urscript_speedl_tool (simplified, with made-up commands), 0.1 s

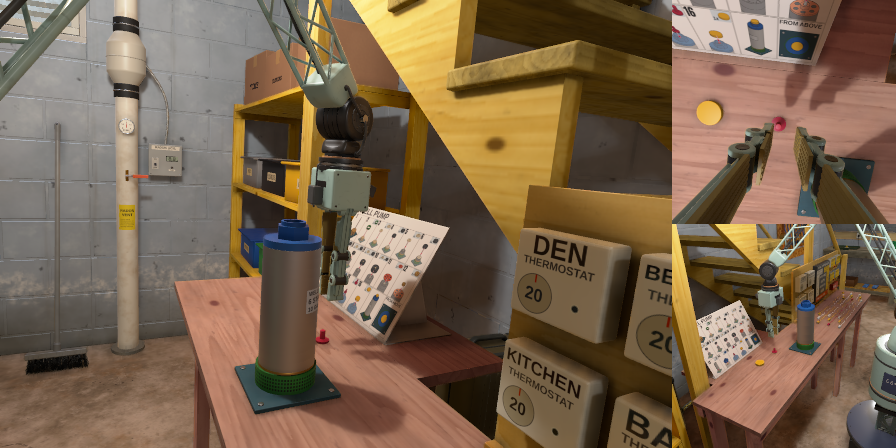R 8 260 853, -1 100 -1, 41 -1 -91, 30. Camera 386, 1 15 99, 100 -7 0

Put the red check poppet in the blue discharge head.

speedl(in_tool([0.019, -0.024, 0.073, 0.00, 0.00, 0.00]), a=5)
rq_move(211)
